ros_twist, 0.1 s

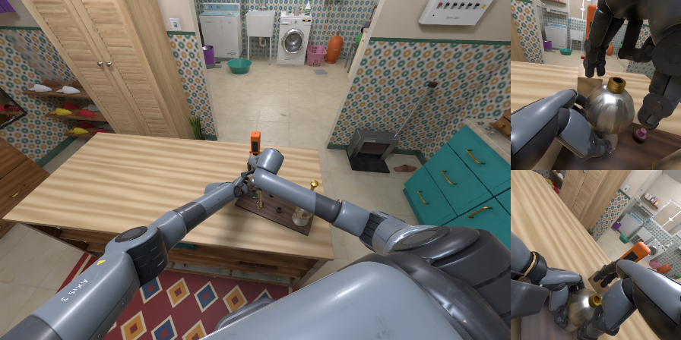R 578 -207 129, 0 1 -100, 100 -7 0, 80, tips 17 -2 124, 28 94 125, 6 94 124, -13 40 66. L 581 -199 27, -25 -64 -73, -95 29 7, 24, tips 22 -18 124, 26 -73 124, 6 -44 69, -13 -42 61. Base. Camera 117 -27 738, 61 -24 -75, -37 -93 0

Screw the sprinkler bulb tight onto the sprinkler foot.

right_twist: {linear: {x: -0.003, y: -0.007, z: -0.032}, angular: {x: 0.00, y: 0.00, z: 0.00}}
right_gripper: {position: 0.080}
right_thumb: {thumb_x: 0.000, thumb_y: 0.000, thumb_z: 0.000}
right_index: {index_x: 0.000, index_y: 0.000, index_z: 0.000}
right_middle: {middle_x: 0.000, middle_y: 0.000, middle_z: 0.000}
right_ring: {ring_x: 0.000, ring_y: 0.000, ring_z: 0.000}
left_twist: {linear: {x: 0.000, y: 0.000, z: 0.000}, angular: {x: 0.00, y: 0.00, z: 0.00}}
left_gripper: {position: 0.009}
left_thumb: {thumb_x: 0.000, thumb_y: 0.000, thumb_z: 0.000}
left_index: {index_x: 0.000, index_y: 0.000, index_z: 0.000}
left_middle: {middle_x: 0.000, middle_y: 0.000, middle_z: 0.000}
left_ring: {ring_x: 0.000, ring_y: 0.000, ring_z: 0.000}
cmd_vel: {linear: {x: 0.000, y: 0.000}, angular: {z: 0.00}}
